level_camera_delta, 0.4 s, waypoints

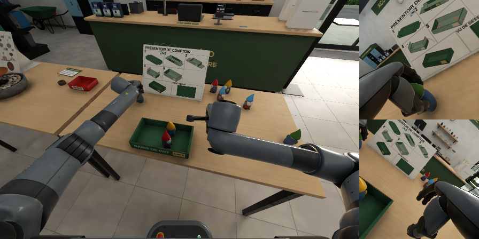R 124 432 368, 2 99 12, 21 -12 97, 62, tips 17 7 123, 27 86 125, 6 86 124, -16 86 121. L -251 525 687, 1 97 26, -3 26 -97, 37, tips 17 -18 124, 26 -69 125, 6 -73 125, -14 -65 121. Base. Head 0 48. Camera 1344, 0 74 67, 100 0 0

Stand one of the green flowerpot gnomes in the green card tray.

R602502505500500500499t500500500i500500500m500500500r500500500 L500500500500500500485t500487498i499507498m500506499r500500500 B500500500
